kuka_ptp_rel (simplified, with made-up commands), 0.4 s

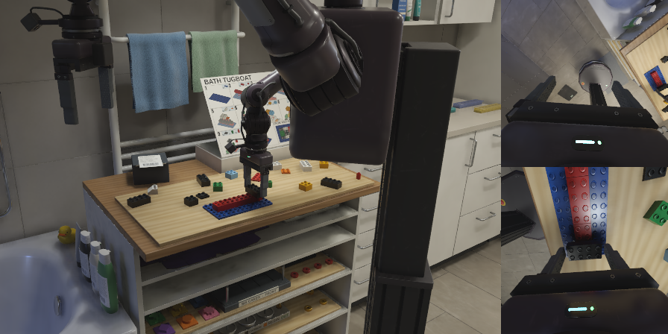R joints 59 88 -96 121 -58 -19 71, 286 -365 57, 0 0 -100, 73 -69 0, 75. L joints 150 32 -134 102 -75 45 146, 470 208 424, 0 0 -100, 0 -100 0, 110. Torso joints 845. Base. Camera 29 937 618, 19 -92 -35, -98 -21 1

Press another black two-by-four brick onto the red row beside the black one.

R: PTP_REL {A1 1.07, A2 1.32, A3 1.35, A4 1.54, A5 -2.38, A6 0.89, A7 0.86}
R: GRIP(78.5)
L: PTP_REL {A1 0.02, A2 0.07, A3 -0.03, A4 0.05, A5 0.01, A6 -0.03, A7 -0.02}
